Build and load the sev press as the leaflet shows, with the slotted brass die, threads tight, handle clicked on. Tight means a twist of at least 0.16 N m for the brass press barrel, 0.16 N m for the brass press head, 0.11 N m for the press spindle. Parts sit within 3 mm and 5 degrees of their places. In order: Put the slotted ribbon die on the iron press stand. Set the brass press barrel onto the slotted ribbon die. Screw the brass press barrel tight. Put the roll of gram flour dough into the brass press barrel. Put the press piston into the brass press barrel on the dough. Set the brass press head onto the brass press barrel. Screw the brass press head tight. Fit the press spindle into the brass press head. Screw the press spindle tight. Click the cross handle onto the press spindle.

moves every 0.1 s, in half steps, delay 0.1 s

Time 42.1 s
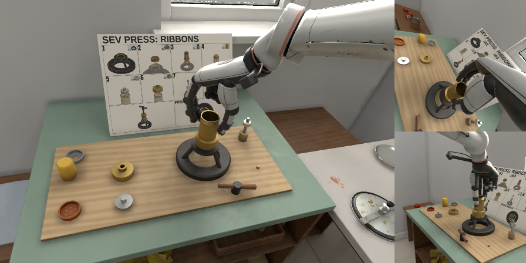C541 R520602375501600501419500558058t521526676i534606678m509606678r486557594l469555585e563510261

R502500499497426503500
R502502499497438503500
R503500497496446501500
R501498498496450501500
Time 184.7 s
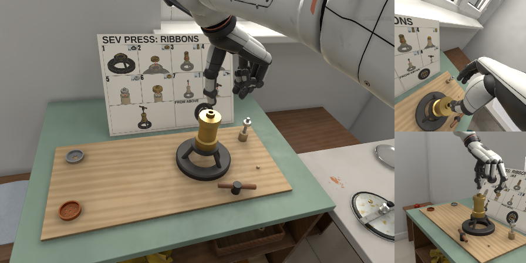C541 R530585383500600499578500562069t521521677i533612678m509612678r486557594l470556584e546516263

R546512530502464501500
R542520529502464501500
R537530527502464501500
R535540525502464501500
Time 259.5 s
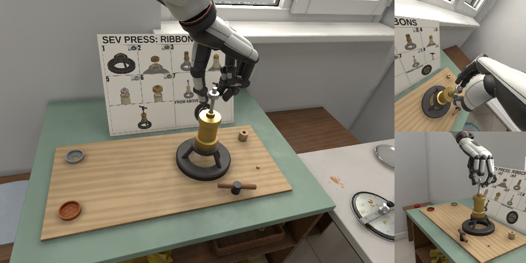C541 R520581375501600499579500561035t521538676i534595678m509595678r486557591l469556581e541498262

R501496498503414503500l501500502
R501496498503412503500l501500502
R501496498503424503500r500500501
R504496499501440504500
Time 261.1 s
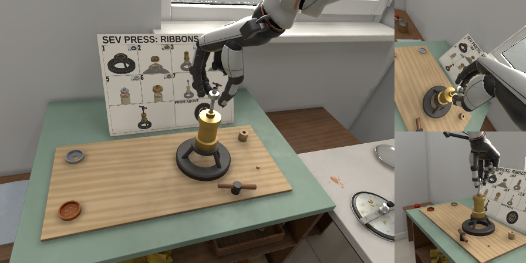C541 R520581375501600500431500572035t521538676i534595678m509595678r486557594l470556584e562487256

R500498500499428502500
R502498499497428503500
R501498498497432503500
R503500497497440503500
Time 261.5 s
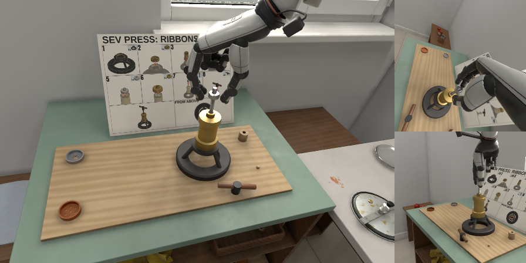C541 R520581375501600501404501528035t521538676i534595678m509595678r486557594l470556584e564498269

R501500498497464503500
R501500498496488501500
hold
hold
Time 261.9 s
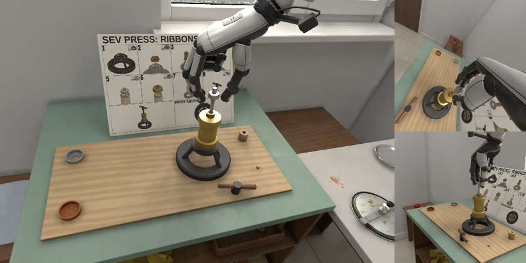C541 R520581375500600500400500500035t521538676i534595678m509595678r486557594l470556584e564509277

R499498498500500500500t500501500i500498500m500497500
Rt500503500i500495500m500495500
Rm500495500
Rt500503501i500495500m500495500
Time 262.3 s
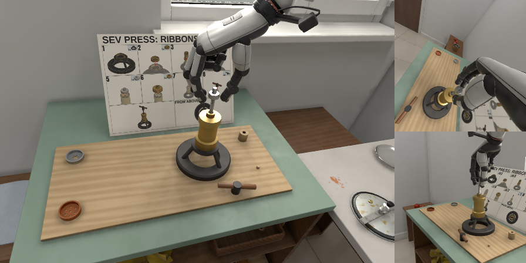C541 R520581375500600500400500500032t521539676i534593678m509592678r486557594l470556584e564510278

Rt500503501i500495500m500495500
Rt500503500i500495500m500495500
Rt500505500i500495500m500495500
Rt500501500i500495500m500495500
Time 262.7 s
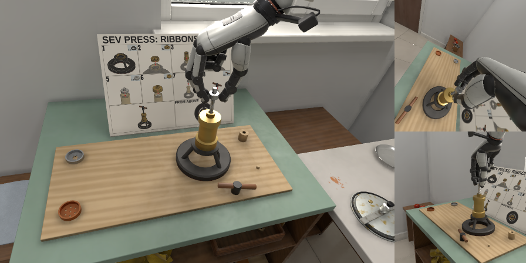C541 R520581375500600500400500500021t522543677i534586678m509585678r486557594l470556584e564510278

Ri500495500m500498500
Rt500506499i499498500m500498499
Rt501515496i498496498m500495497r500500496l500500497
Rt502523493i498493497m499491496
R501498498500504500500t502517495i499493497m499493497r500500496l501500496
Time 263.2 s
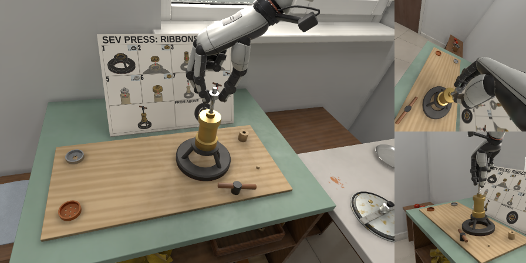C541 R520581375500600500400500500018t521544677i534583678m509583678r486557593l470556584e564510278

R499498498500528500500t501517495i499492497m499492496r500500496l501501496
R499498498500554500500r500500496
R499496498502568499500t501518495i498491498m500491497r500500496l501501497
R499496498502572499500t502521494i498490497m500490497r500501496l500501497
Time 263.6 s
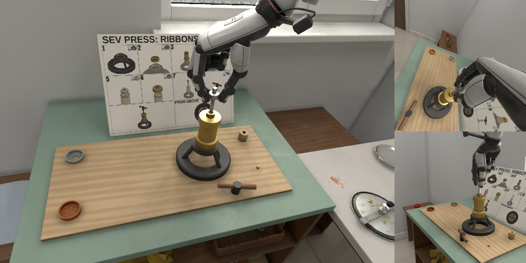C541 R520581375500600499402500520016t521546677i534583678m508583677r486557588l470557579e564502272

R499496498504574499500t502523493i498489497m500489496r500501496l500501497
R499498498504570499500r499501496l500501497
R499496496504558499500i497490496r499501496l500501497
R499498498501552498500t503524492
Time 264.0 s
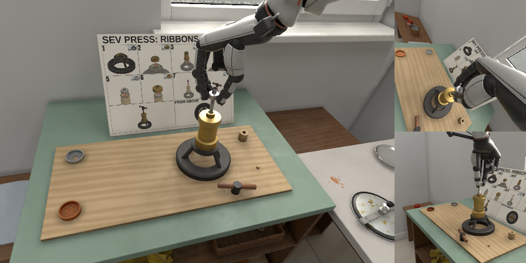C541 R520581375499600499426500568015t521545677i534582678m509582678r486558583l470558575e563489259

R499498498501550498500
R501498498503546497500r500502499l500501499
R499498498503544497500
R499498498501542498500
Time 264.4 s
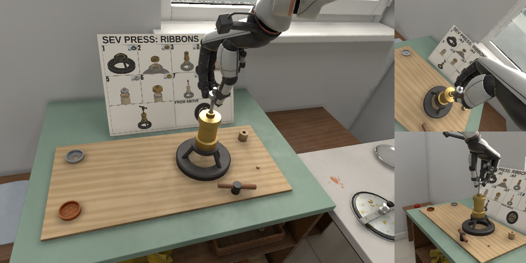C541 R520581375499600499457500590016t521546677i534583678m509583678r486559580l469559573e561484252

R499496498501542498500
R499496498501544498500
R499496498501546496500
R499496498501548496500
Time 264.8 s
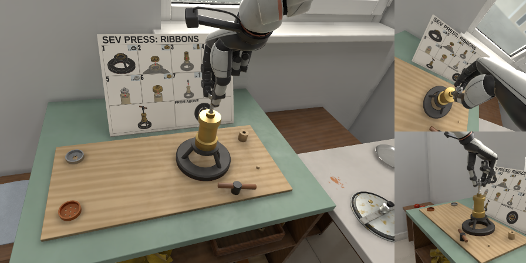C541 R520581375499600500488500599016t521546677i534583678m509583678r486560580l469560572e558483249

R499496498501548498500
R499496498501554498500
R500496500499568496500
R500496500499580496500
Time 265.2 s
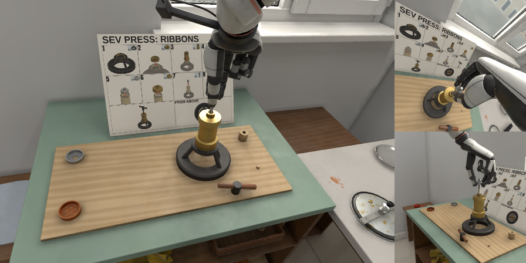C541 R520581375499600500525500597016t521546676i534583678m509583678r486560580l469560572e553484250

R499496498501582496500
R499496498501582496500
R499496498499580498500
R501496498498572499500t506522493m499487494r499501499
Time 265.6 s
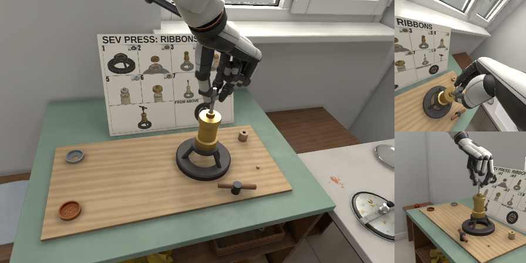C541 R520581375499600501575500566015t518546676i534583678m509584679r486560580l469560572e544494258

R501496498498564499500
R501496498498542499500t509522494
R501496496498516499500
Rt512522494
